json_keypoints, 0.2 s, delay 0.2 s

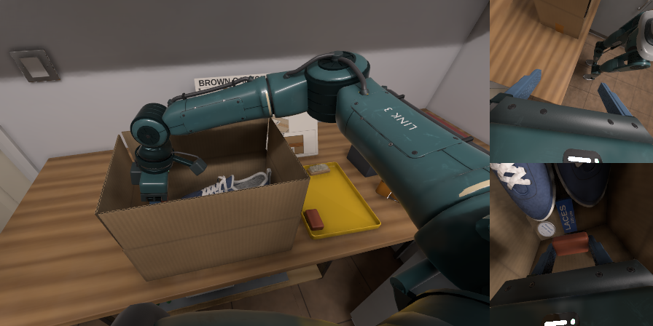R 478 27 132, 3 21 -98, -98 19 1, 60. L 400 393 315, 1 -58 -82, -100 0 -1, 110. Base. Head -23 42. Camera 106 -32 545, 68 -29 -67, -39 -92 0
{"right": {"points": [474.7, 1.6, 249.0, 517.2, 19.6, 131.3, 439.0, 34.6, 132.3]}, "left": {"points": [398.7, 462.6, 413.1, 335.2, 393.0, 314.5, 464.7, 393.2, 316.0]}, "base": [0.0, 0.0, 0.000], "head": [-0.402, 0.733]}

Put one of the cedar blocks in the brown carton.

{"right": {"points": [476.3, 8.7, 177.0, 514.4, 28.0, 59.5, 446.0, 41.2, 60.1]}, "left": {"points": [398.8, 462.5, 413.2, 335.2, 392.9, 314.6, 464.7, 393.1, 316.1]}, "base": [0.1, -0.1, 0.000]}
